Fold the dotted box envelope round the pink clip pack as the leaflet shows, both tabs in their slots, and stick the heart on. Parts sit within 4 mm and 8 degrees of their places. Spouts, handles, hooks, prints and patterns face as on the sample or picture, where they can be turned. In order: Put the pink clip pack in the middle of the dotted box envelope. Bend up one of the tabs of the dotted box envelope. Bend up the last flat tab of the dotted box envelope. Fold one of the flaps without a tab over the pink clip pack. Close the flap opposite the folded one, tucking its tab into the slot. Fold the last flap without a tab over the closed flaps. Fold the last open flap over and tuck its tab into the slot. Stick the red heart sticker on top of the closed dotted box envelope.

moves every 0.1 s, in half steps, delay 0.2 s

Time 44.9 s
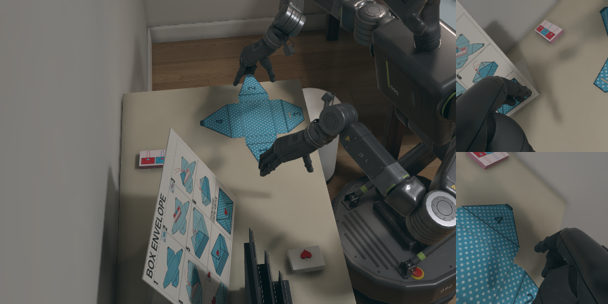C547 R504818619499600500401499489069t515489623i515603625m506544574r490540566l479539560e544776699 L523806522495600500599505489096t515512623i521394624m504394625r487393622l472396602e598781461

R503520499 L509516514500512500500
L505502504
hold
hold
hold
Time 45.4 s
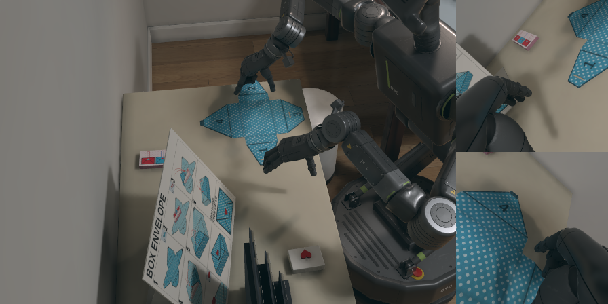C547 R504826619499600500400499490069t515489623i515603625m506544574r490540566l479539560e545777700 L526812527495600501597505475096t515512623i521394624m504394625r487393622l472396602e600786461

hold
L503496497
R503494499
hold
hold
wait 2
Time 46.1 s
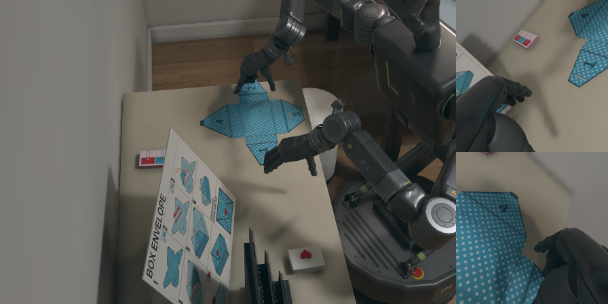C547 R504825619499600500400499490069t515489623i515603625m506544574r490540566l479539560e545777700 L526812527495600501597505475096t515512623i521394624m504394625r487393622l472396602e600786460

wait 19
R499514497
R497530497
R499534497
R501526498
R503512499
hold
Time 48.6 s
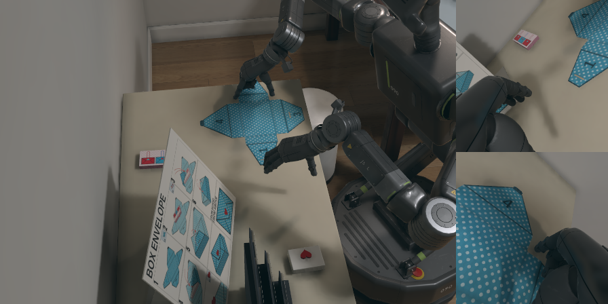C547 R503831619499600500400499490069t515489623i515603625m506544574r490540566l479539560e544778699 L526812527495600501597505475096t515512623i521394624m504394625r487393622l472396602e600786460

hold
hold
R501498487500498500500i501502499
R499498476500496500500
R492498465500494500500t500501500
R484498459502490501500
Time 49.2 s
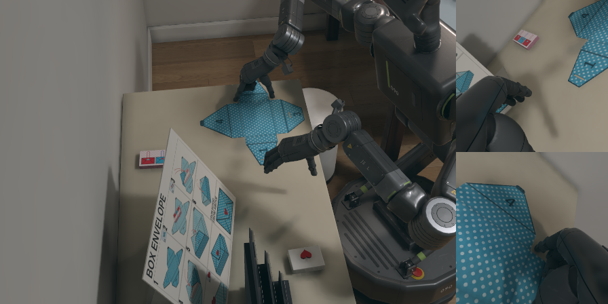C547 R503832617500600500401499489069t515489623i515602625m506544574r490540566l479539560e544779699 L526812527495600501597505475096t515512623i521394624m504394625r487393622l472396602e600786460

R479498455500488500500i500505498e460504465
R480498453500488500500e461500468
R479498455499488502500
R479498455499488502500i500506498
R481498456500488500500
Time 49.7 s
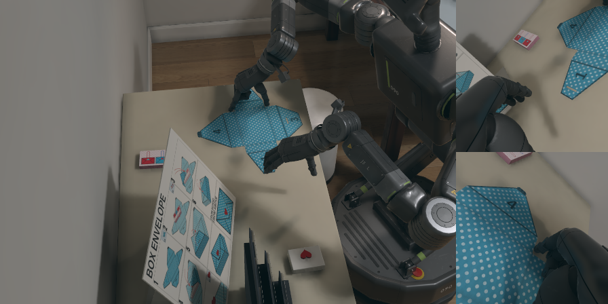C547 R499832607500600500402500481068t515490623i515602625m506544574r490540566l479539560e535780692 L526812527495600501597505475096t515512623i521394624m504394625r487393622l472396602e600786460

R482498459500488500500
R489498472i500499500
hold
Rt501502500i500498501
Rt501504501
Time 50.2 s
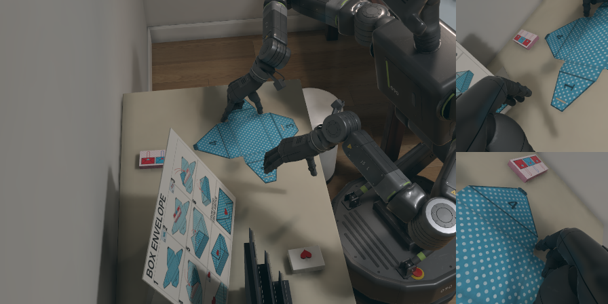C547 R494832598499600500404500472069t515490623i515604624m506544574r490540566l479539560e528781684 L526812527495600501597505475096t515512623i521394624m504394625r487393622l472396602e600786460

hold
Rt501504501
Rt501503501
Rt501502500
hold
R500494500
R497476501
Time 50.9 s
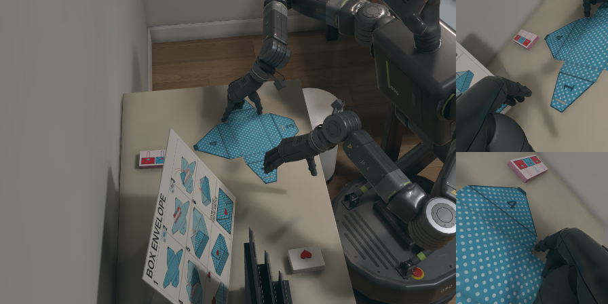C547 R494832598499600500404499473067t515492623i515604624m506544574r490540566l479539560e528781684 L526812527495600501597505475096t515512623i521394624m504394625r487393622l472396602e600786460

R491458501500496500500t500501501i500499501
R472454485501480503500t499495500i500502500
R450462463504462506500
R432472443504450506500e471490465
R422474435504444506500t500498500
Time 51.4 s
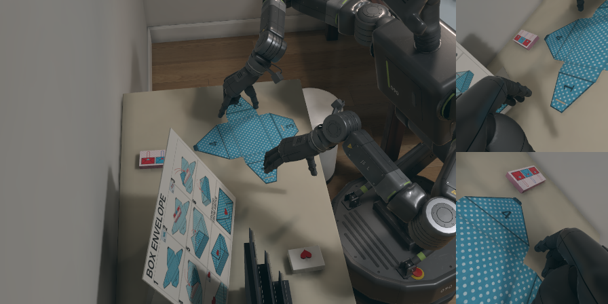C547 R490825596498600500407499464068t515491624i515604624m506544574r490540566l479539560e527780684 L526812527495600501597505475096t515512623i521394624m504394625r487393622l472396602e600786460

R419472432503440508500
R419472432503440508500
R419472432505442509500
R419474432505440509500
R419474432503440508500
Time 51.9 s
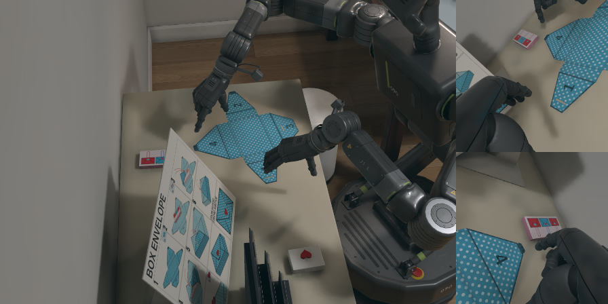C547 R470819581493600503434497425072t515488623i515606623m506544574r490540566l479539560e519778673 L526812527495600501597505475096t515512623i521394624m504394625r487393622l472396602e600786460

R419474434503440508500
R425476440505446509500e469492387
R431476445505450509500e477488379
R441478453503456508500e486486378
R454486463502466505500
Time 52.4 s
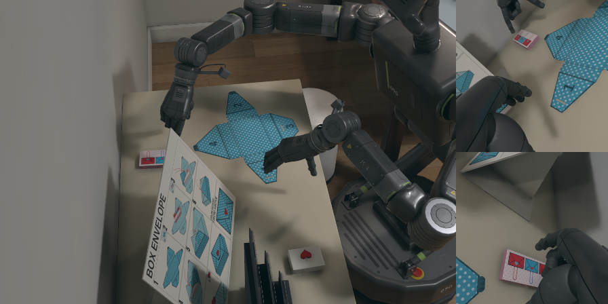C547 R450814564487599502478499402072t515488623i515606623m506544574r490540566l479539560e510777649 L526812527495600501597505475096t515512623i521394624m504394625r487393622l472396602e600786460

R460486471502472505500
R471488480502478505500
R485492488
hold
hold
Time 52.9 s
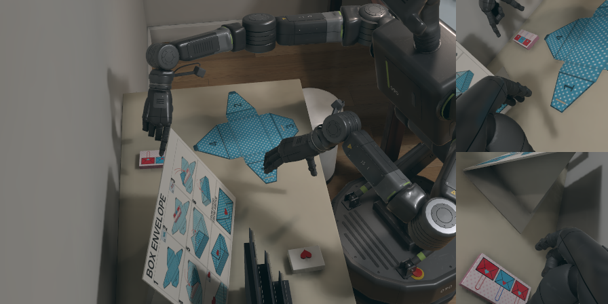C547 R439810556483599499505500400072t515488623i515606623m506544574r490540566l479539560e508773621 L526812527495600501597505475096t515512623i521394624m504394625r487393622l472396602e600785460

hold
hold
hold
R506498502
R507500503
hold
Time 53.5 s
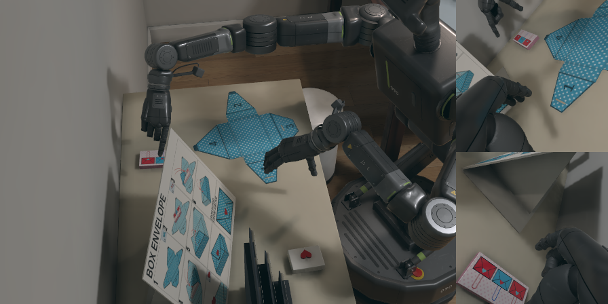C547 R439810556483598500505500400072t515488623i515606623m506544574r490540566l479539560e509772618 L526812527495600501597505475096t515512623i521394624m504394625r487393622l472396602e600785460

hold
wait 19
Ri501500500m500500507r500499502
Ri504500501m499505527r500498517l501497510
Ri505500501m498538547r498519546l500505533
Ri505500501m498560542r494555552l496534547
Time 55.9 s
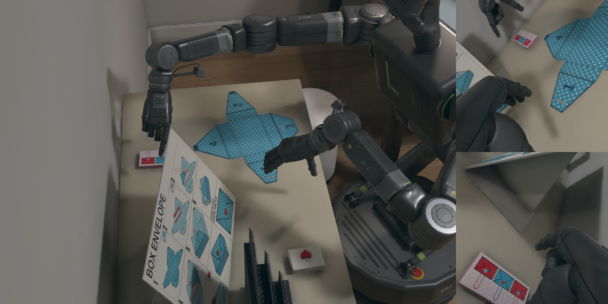C547 R439811556483598500505500400072t515488623i515606623m506544575r490540567l479539560e509773619 L526812527495600501597505475096t515512623i521394624m504394625r487393622l472396602e600785460

Rm499555522r498560537l490561534
Ri501500500m500526503r500544511l493559509
Rm500510499r502518499l497534494
Rr501511498l501513494
hold
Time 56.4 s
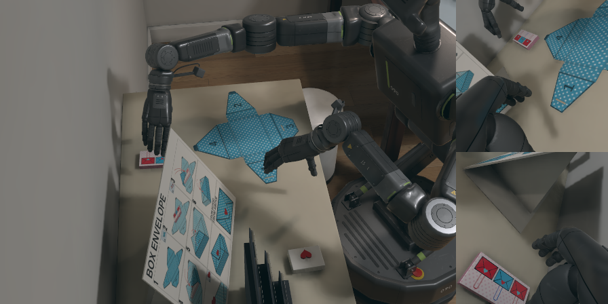C547 R439811556483598500505500400096t515488623i521605625m504602625r487596624l471592608e509773619 L526812527495600501597505475096t515512623i521394624m504394625r487393622l472396602e600785460

Rr500505499
hold
hold
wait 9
R504520501t500510502i500495501m500495501r500495500l500496502
R504546501i500490501m500489501r500490500
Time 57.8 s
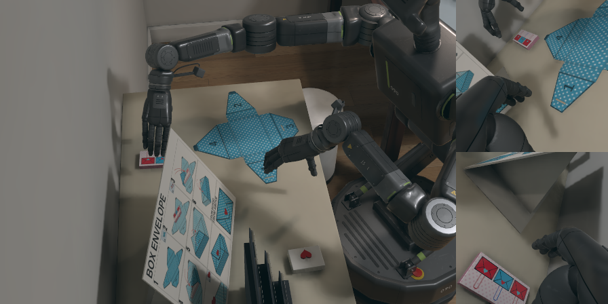C547 R439811556483598500505500400096t515488623i521604625m504606625r488607622l473603603e509773619 L526812527495600501597505475096t515512623i521394624m504394625r487393622l472396602e600785460

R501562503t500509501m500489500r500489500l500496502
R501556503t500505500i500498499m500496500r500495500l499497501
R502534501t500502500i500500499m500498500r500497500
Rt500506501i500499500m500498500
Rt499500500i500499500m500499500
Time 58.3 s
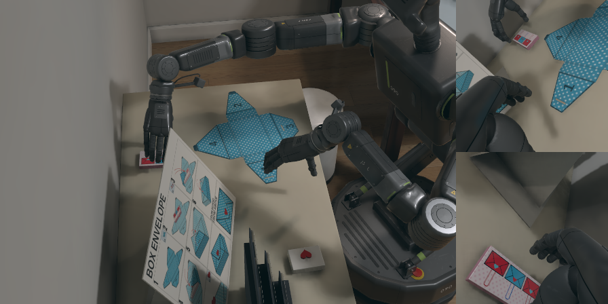C547 R439821556483598500505500400081t515499624i521594626m504595625r488596622l473596607e508779621 L526812527495600501597505475096t515512623i521394624m504394625r487393622l472396602e600785460

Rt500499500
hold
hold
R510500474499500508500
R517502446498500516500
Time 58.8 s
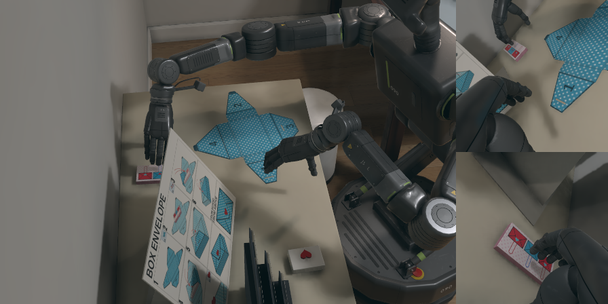C547 R439823556483598500505500400080t515500625i521594626m504595626r488595622l473592608e508780621 L526812527495600501597505475096t515512623i521394624m504394625r487393622l472396602e600785460

R520506433499500519500
R519504436499500519500e501502487
R512502458499500513500
R507498483
hold
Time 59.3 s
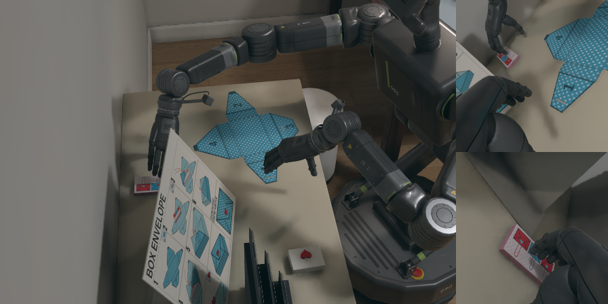C547 R441824544472596499505500400080t515499625i521594626m504595626r488595622l473592608e508781620 L526812527495600501597505475096t515512623i521394624m504394625r487393622l472396602e600785460

hold
hold
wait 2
R501496503
hold
hold
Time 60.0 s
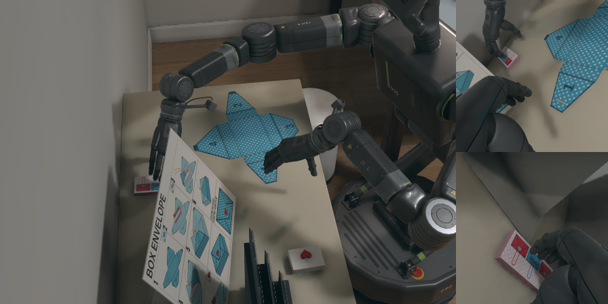C547 R441825542469595499505500400080t515499625i521594626m504595626r488595622l473592608e508781620 L526812527495600501597505475096t515512623i521394624m504394625r487393622l472396602e600785460

hold
R495500481500498504500t500501500i500498500m500498500r500497500l500502500
R488504461499496508500t500503500i500499500m500499500
R484506447498496510500t500513501i500494501m500497500
R487506452500496511500t500500499i500501500m500500499
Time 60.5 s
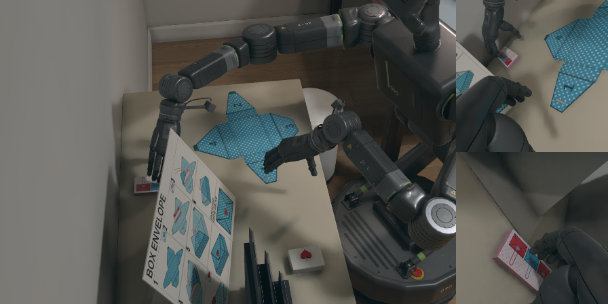C547 R440825540468595498505500400079t515500625i521593626m504594626r488594622l473593608e509781618 L526812527495600501597505475096t515512623i521394624m504394625r487393622l472396602e600786460

R493502469t500509500i500495500m500496499
R500498489t500495499i500502499m500499500
hold
Ri500502500
hold
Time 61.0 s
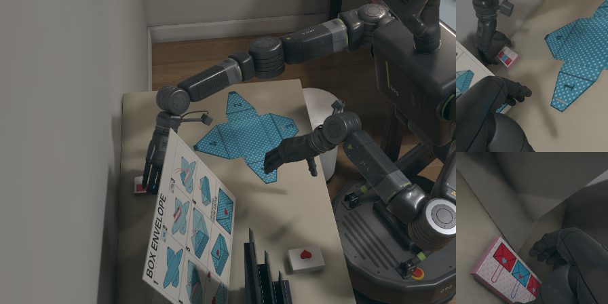C547 R437826532463593498508501400070t515506625i521590626m504591625r488592622l473594607e513780602 L526812527495600501597505475096t515512623i521394624m504394625r487393622l472396602e600785460

hold
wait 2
R507496503
hold
R505498504
hold
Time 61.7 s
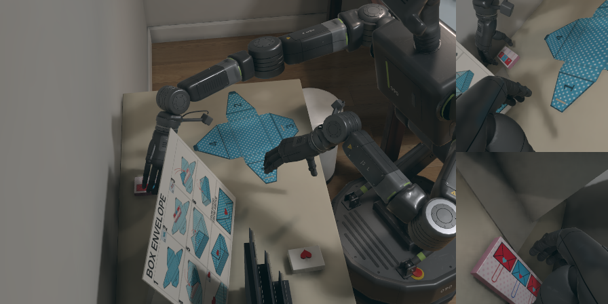C547 R437826532463593498508500400074t515502624i521592626m504591625r488592622l473594607e513780603 L526812527495600501597505475096t515512623i521394624m504394625r487393622l472396602e600785460

hold
R504508501
R504520501
R504526501
R503520503499502502500
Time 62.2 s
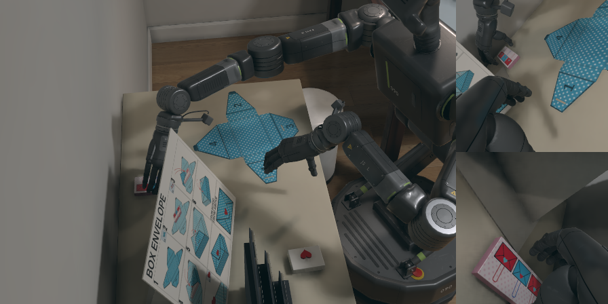C547 R437826532463593498508500400074t515502624i521592626m504591625r488592622l473594607e513781603 L526812527495600501597505475096t515512623i521394624m504394625r487393622l472396602e600785460

R503512503
hold
hold
Rt500504500i500498500m500497500r500497500l500492502
Rt500509500i500493500m500492500r500492500l500490502
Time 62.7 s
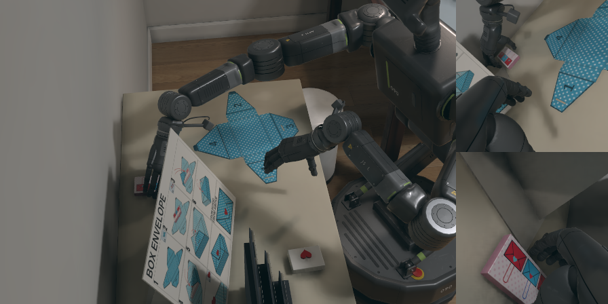C547 R437831532462593497507500400075t515502624i521592626m504591625r488592622l473594607e513783603 L526812527495600501597505475096t515512623i521394624m504394625r487393622l472396602e600785460

Rt500513500i500489500m500488500r500488500l500491501
Rt500505500i500489500m500494500r500490500l500494500
Rt500504500i501489500m500495500r500495500
Ri501501500m500499500l500499500
Rt500509499i501501500m500497499
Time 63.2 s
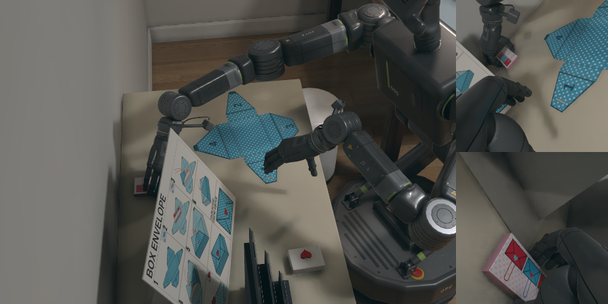C547 R437831531462593497507499400057t515512624i520586625m504582626r488581622l473583609e513783603 L526812527495600501597505475096t515512623i521394624m504394625r487393622l472396602e600786460

Rt500514499i500499500m500496499
Ri500497500m500495499
Rt500513499i500493500m500491499r500498500l500498500
Ri500492500m500489499r500497500l500497500
hold
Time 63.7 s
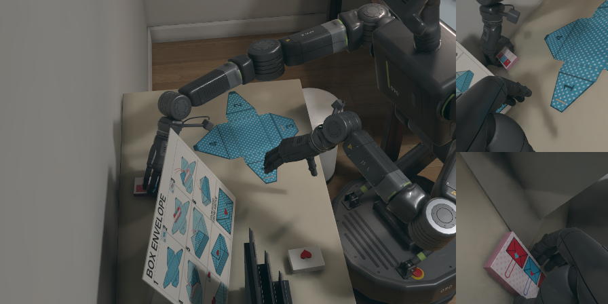C547 R437831532462593497507499400053t516516624i520585625m504584625r488580622l473582609e513783603 L526812527495600501597505475096t515512623i521394624m504394625r487393622l472396602e600786460

Rt500513498
Rm501491498
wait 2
R508482507
R510464513
R517450522
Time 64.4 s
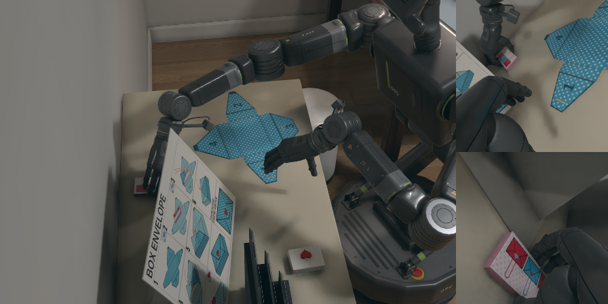C547 R437831531462593497507500400053t516515624i520583625m504582626r488577622l472579609e513783603 L526812527495600501597505475096t515512623i521394624m504394625r487393622l472396602e600786460

R526450532
R533456543e482484583
R537460549
R536464551
R533468543
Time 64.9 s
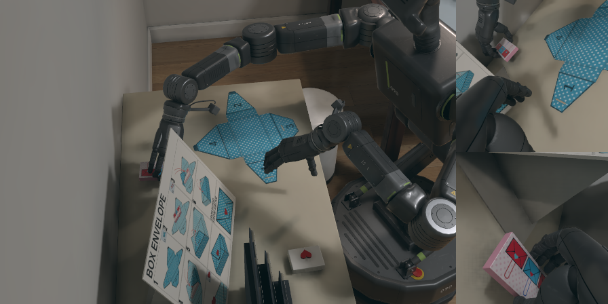C547 R442820538462592498507500400052t516515624i520583626m504582626r488577622l472579609e509780618 L526812527495600501597505475096t515512623i521394624m504394625r487393622l472396602e600785460

R522480526
hold
hold
Rt499514498i500495500
hold
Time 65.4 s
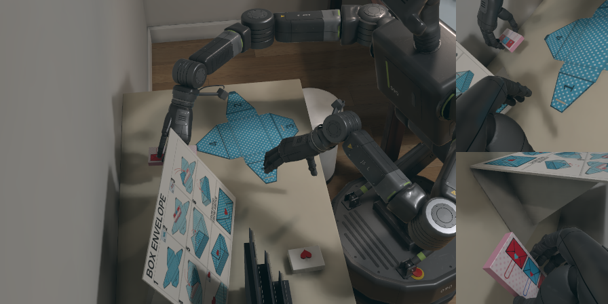C547 R447816546462592498507500400052t516515624i520583626m504582626r488577622l472579609e508778632 L526812527495600501597505475096t515512623i521394624m504394625r487393622l472396602e600786460

hold
R502496501
R500496500
R498496499
hold
hold
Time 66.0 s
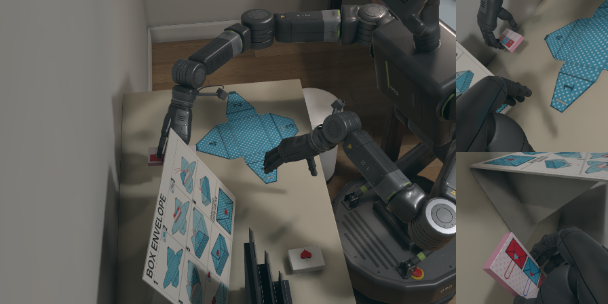C547 R447816545462593498507500400052t515515624i520583626m504582626r488577622l472579609e508778632 L526812527495600501597505475096t515512623i521394624m504394625r487393622l472396602e600786460

hold
Lm500501500
Li498500500m500515500r500508501l500501501
Li496500500m500547485r500538496l502520507
Li495500500m501555465r502563471l505552499
Lm502542453r502554450l507563471
Li498500500m502518464r503527451l505542452
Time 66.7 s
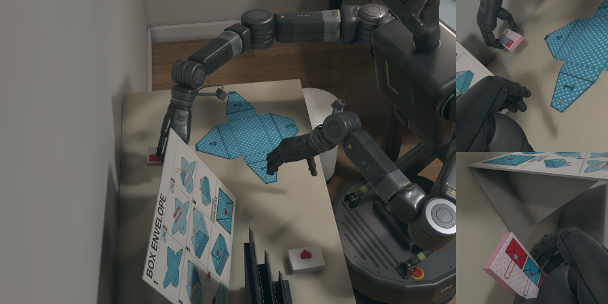C547 R447816545462593498507500400052t515515624i520583626m504582626r488577622l472579609e508778632 L526812527495600501597505475086t515512623i518395624m504427619r487418621l473407607e600786460

Lr501505472
Lm501502494l500500484
Ll501500498
R516496508500510500500 L504498501t500495501i500505501m500500499r500500499l501500497
R541498522500526500500 L506500500t500489501i500511501r500500499
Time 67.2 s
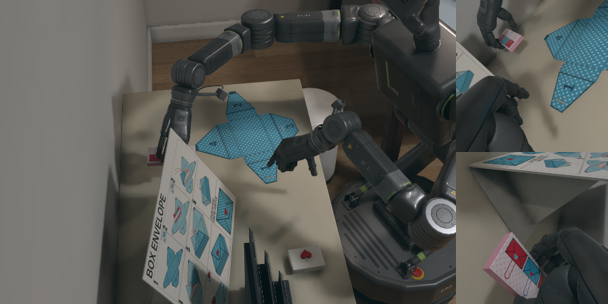C547 R447816545462593498507500400052t515515624i520583626m504582626r488577622l472579609e508778632 L526812527495600501597505475072t515512623i516395624m506456575r490460567l478461562e600786460

R566500539500544500500 L508500501500498500500t500488501i500511501
R584502548500556500500e509496575 L506498502t500489500i500512496
R593500554500564500500 Lt500490494i500513487
R595502554499568497500 Lt500488487i500514483
R597500555498572499500 Lt501488483i501511487
